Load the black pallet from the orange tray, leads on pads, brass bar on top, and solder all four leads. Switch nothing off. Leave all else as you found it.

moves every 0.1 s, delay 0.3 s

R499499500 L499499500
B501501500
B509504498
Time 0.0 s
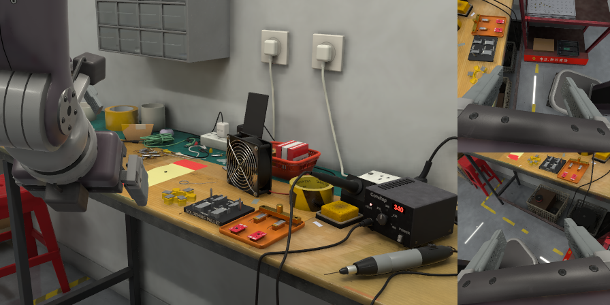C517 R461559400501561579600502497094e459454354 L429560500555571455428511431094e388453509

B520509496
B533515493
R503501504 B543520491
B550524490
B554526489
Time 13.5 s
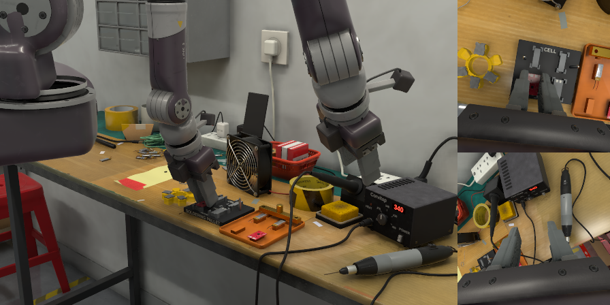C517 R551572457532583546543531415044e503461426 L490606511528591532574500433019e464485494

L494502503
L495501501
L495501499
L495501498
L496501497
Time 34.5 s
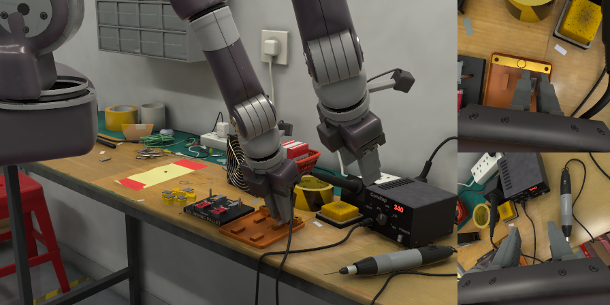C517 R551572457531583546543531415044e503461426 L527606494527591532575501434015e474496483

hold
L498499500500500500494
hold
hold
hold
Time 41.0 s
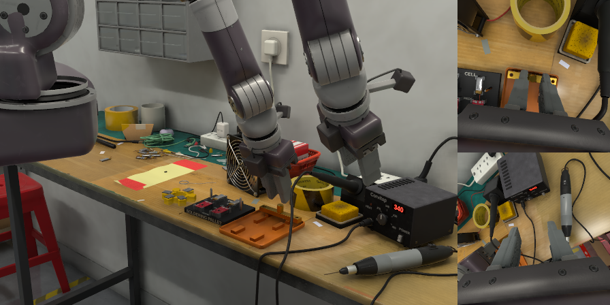C517 R551572457531583546543531415044e503461426 L526599501528591531574501432021e473488489

L501509503
L501507503
L501505502
L500503501
hold
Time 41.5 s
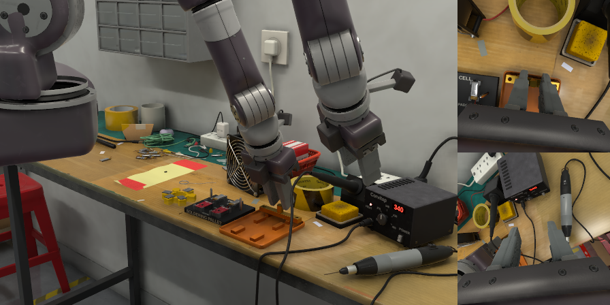C517 R551572457531583546543531415044e503461426 L527603502528591532574501432021e474492489

hold
hold
L499499500500500500479
hold
hold
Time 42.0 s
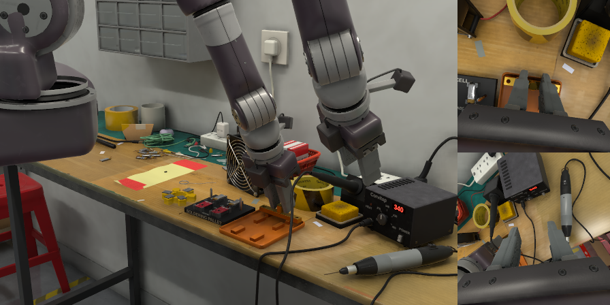C517 R551572457531583546543531415044e503461426 L527605503528591532574501432021e475494490

hold
hold
hold
L498490501
L498481501
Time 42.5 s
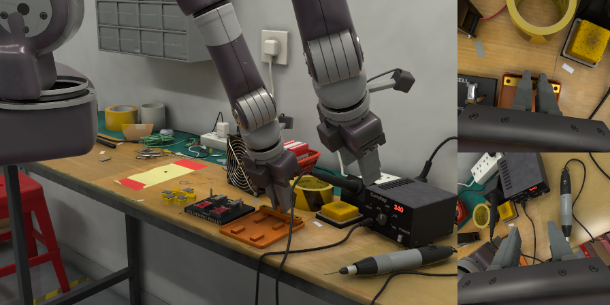C517 R551572457531583546543531415044e503461426 L527605503528591532574501432012e475494490

L493476503
L486475507500499500500
L472484514
L458497520500498500500
L451502523500498500500
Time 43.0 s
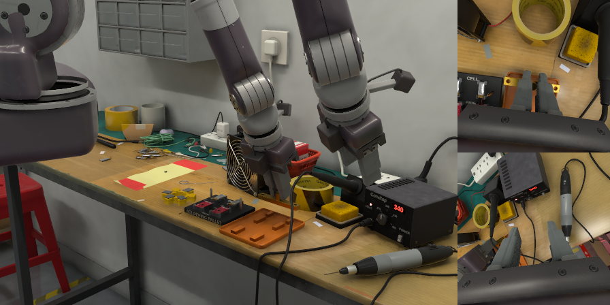C517 R551572457531583546543531415044e503461426 L525596504528591531574500433012e473484491

L453503523
L464502518500499501500e490496511
L476501512e495497507
L487501505e499499503
L495500502500499500500
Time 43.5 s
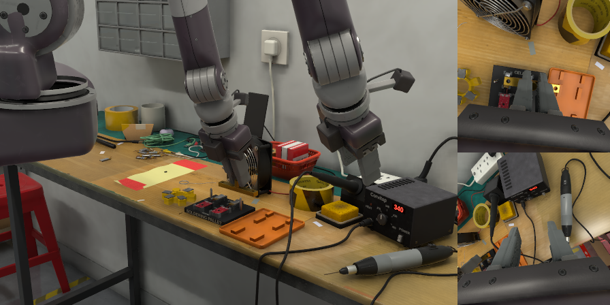C517 R551571457531583546543531415044e503461426 L503596515528591532575500434012e465478498

hold
hold
hold
L499502500
L499506500500501500500
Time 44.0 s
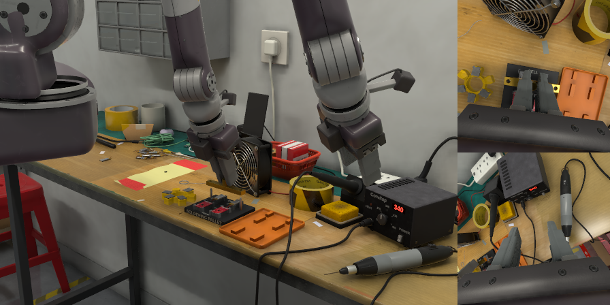C517 R551572457531583546543531415044e503461426 L500596516527591532576500435012e465477498

L499508500
L499507500
L499507500
L499506500
hold
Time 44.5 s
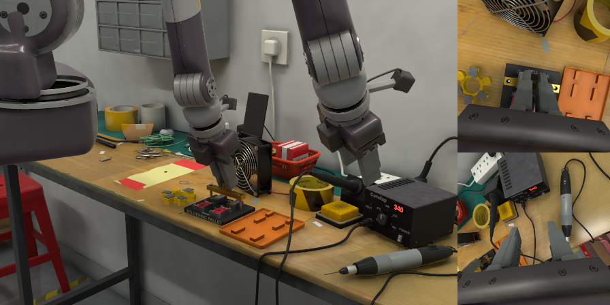C517 R551572457531583546543531415044e503461426 L500599516527591532575501434012e466481498

L498500500500500499510
L499499500500500499508
hold
hold
hold
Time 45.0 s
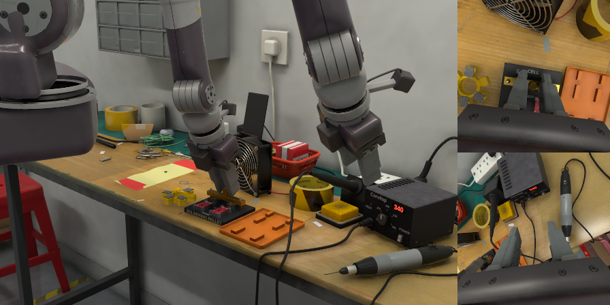C517 R551572457531583546543531415044e503461426 L500601516528591532575500434020e466483498

hold
hold
hold
hold
hold
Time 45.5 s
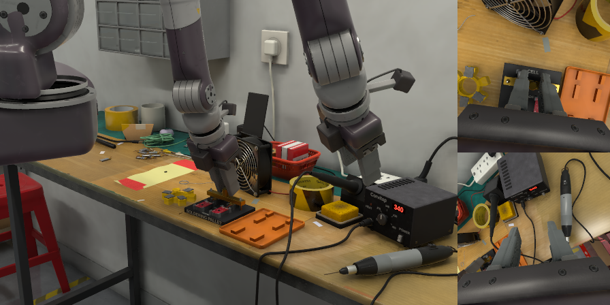C517 R551572457531583546543531415044e503461426 L501601516528591532575500434020e466483498

R499500507 L498491501
R498502516500499500500 L496483502500499500500
R498504529500498500500 L484481505500495500500
R498505539500498500500 L470485510499491501500
R498506545500498500500 L458491514498487501500
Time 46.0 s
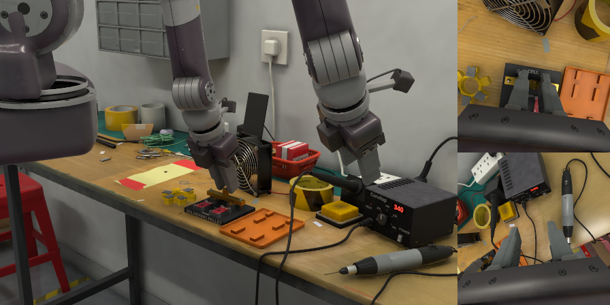C517 R551572459531583546543531415044e503461427 L500599516528591532575500434020e465481498

R498507547501498500500 L450496517498484501500
R499509543501498499500 L448500518499483501500
R500511538500498499500 L448501519499483501500
R502514533 L448503521499483501500
R503514530 L450505523499482501500
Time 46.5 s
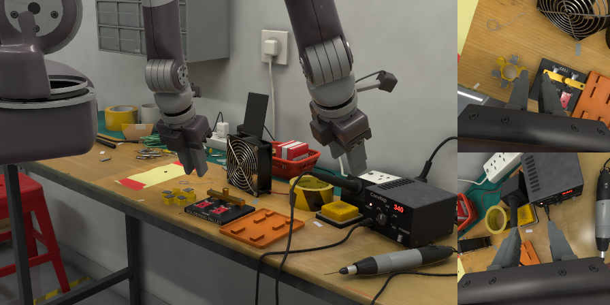C517 R551577483529583548547531417044e504467443 L478594524519592535589499455020e456473503

R503512523 L452508524498482501500
R502508515 L453510525498483501500
R501503508 L454510526499483501500e487510531
L457510525499483501500
L467508519499487501500
